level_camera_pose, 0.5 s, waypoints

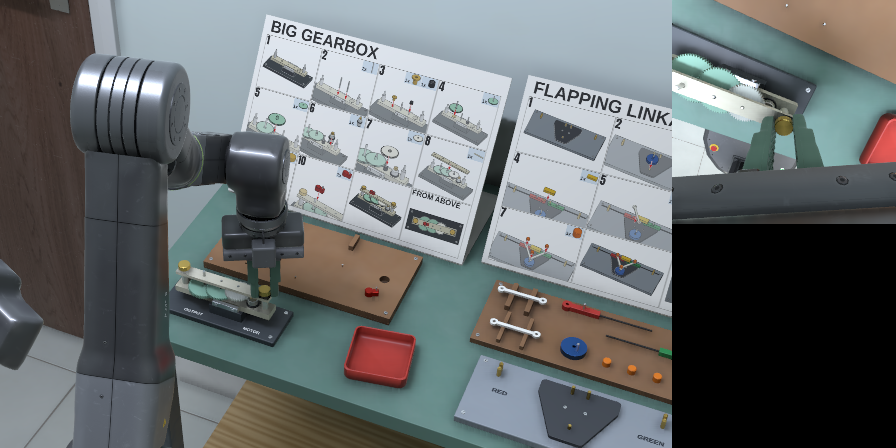R -79 1115 1165, 0 100 0, 100 0 8, 17. Base. Camera 1195, 1 65 76, 100 -2 0
R480779541500600500600500508017 B500500500

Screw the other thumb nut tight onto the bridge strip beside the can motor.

R480778541500600500598500520032
